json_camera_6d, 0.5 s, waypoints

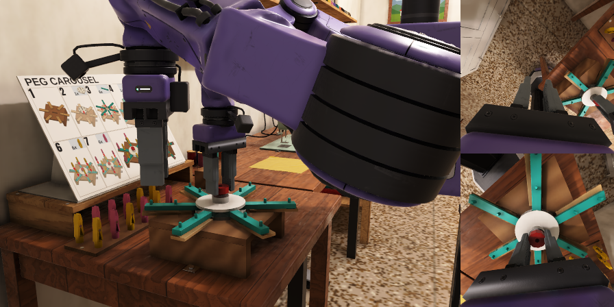R -19 63 775, 1 98 21, -75 14 -64, 31. L -97 24 511, 0 98 21, -2 -21 98, 28. Base. Camera 346, -1 -98 -21
{"right": {"position": [-0.019, 0.063, 0.775], "rotation": [0.656, 0.152, -0.739, -0.755, 0.142, -0.641], "gripper": 0.031}, "left": {"position": [-0.097, 0.024, 0.511], "rotation": [-1.000, 0.008, -0.021, -0.022, -0.206, 0.978], "gripper": 0.028}, "base": [0.000, 0.000, 0.000]}

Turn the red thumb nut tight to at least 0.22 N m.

{"right": {"position": [-0.020, 0.065, 0.775], "rotation": [0.652, 0.152, -0.742, -0.758, 0.141, -0.637], "gripper": 0.046}, "left": {"position": [-0.098, 0.024, 0.511], "rotation": [-1.000, 0.009, -0.021, -0.022, -0.206, 0.978], "gripper": 0.028}, "base": [0.000, 0.000, 0.000]}
